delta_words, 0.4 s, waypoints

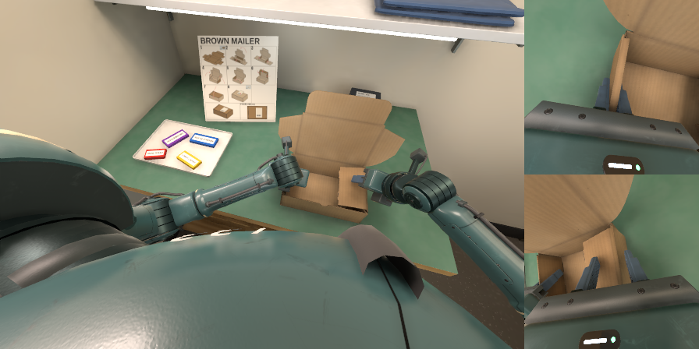R 291 490 337, -7 77 63, 93 28 -23, 45. L 83 543 396, 14 83 54, 97 1 -26, 9. Base. Head 24 53. Camera 570, 0 80 60, 100 0 0

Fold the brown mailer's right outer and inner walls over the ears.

R right 5 down 13 near 4 tipnear 1 tipleft 9 open 4 L right 3 down 6 near 1 cw 1 close 3 B500500500
